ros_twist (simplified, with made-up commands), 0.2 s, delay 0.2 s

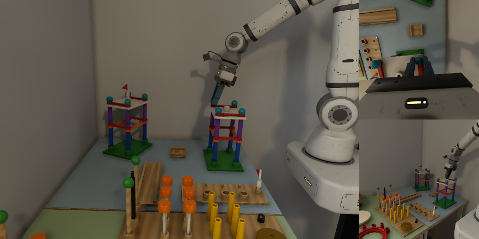R 455 -125 214, 28 0 -96, 2 -100 0, 21. Camera 585 856 433, 0 -96 -29, -100 -1 4

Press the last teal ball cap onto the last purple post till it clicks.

twist: {linear: {x: 0.000, y: 0.000, z: 0.000}, angular: {x: 0.00, y: 0.00, z: 0.00}}
gripper: {position: 0.038}
